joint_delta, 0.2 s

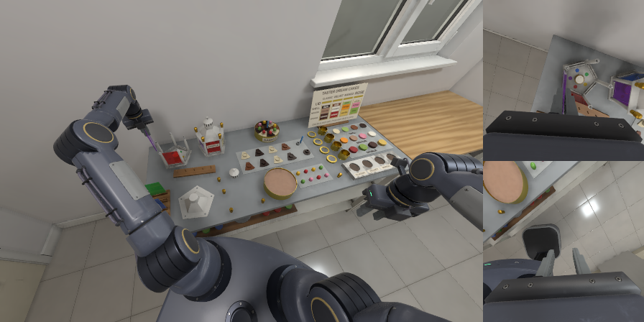R joints -27 -11 -29 118 -27 72 6, 301 -308 314, 0 0 -100, 0 -100 0, 35. L joints 46 43 23 47 -36 72 16, 519 620 241, 12 12 -99, 69 -72 -1, 3. Torso joints 560. Base. Head 14 52. Camera 45 19 787, 60 15 -79, 24 -97 0

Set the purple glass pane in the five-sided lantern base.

R500500500501500499500500 L508512498527491463515497 B500500500
